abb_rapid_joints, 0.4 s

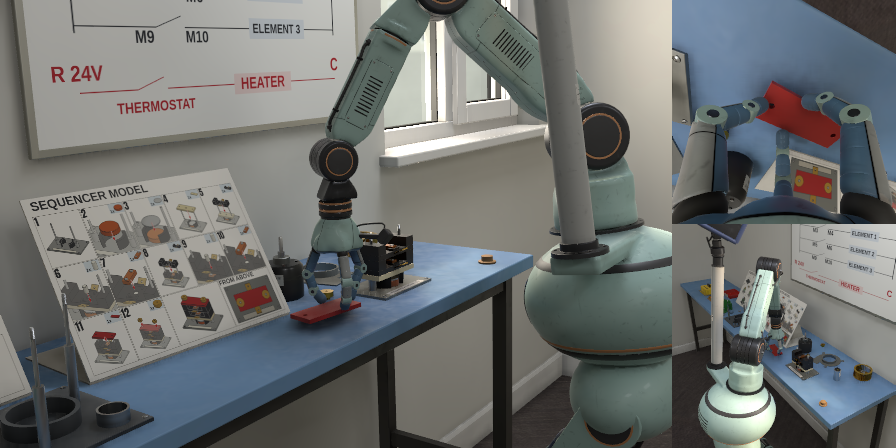R joints -44 33 113 -12 29 -27, 308 319 36, 0 0 -100, 15 99 0, 46, tips 0 -29 145, 29 14 146, -29 14 146. Torso joints 279. Base. Camera -562 1434 445, 60 -77 -19, -79 -61 -4
MoveAbsJ [-44.0,32.9,113.2,-11.8,28.8,-27.4], vmax, fine, tool0;
g_MoveTo 46.2;
Set_thumb [0.0,-28.6,145.4];
Set_index [29.0,14.4,146.3];
Set_middle [-29.0,14.4,146.2];
Set_torso [278.5];
Set_base [0.0,0.0,0.0];

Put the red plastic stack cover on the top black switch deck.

MoveAbsJ [-42.5,23.3,115.1,-9.1,36.3,-33.4], vmax, fine, tool0;
g_MoveTo 31.2;
Set_thumb [0.0,-25.2,144.4];
Set_index [19.0,10.7,143.3];
Set_middle [-19.2,10.7,143.2];
Set_base [0.0,0.2,0.0];
